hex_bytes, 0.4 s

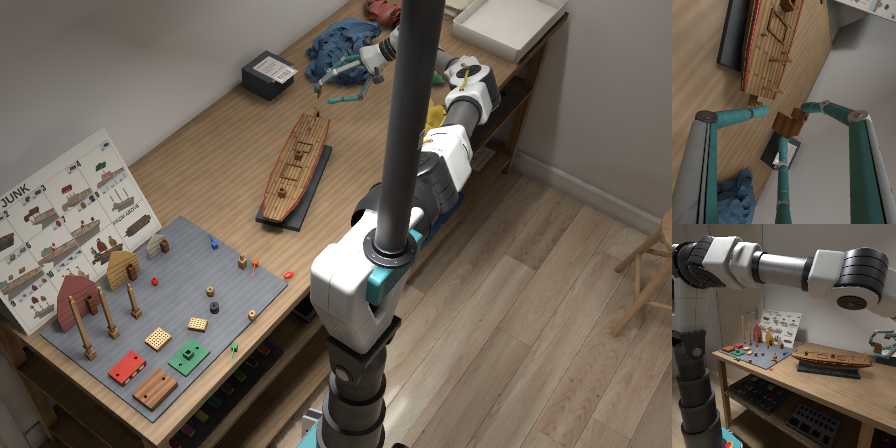R 29 1366 1661, -77 63 -4, -59 -69 41, 57, tips 0 -33 198, 33 17 199, -31 16 199. Base. Camera 1524, 3 76 65, 100 -5 0

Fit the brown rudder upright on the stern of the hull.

72D678963800800800C1A800800800800800800800800800800800800
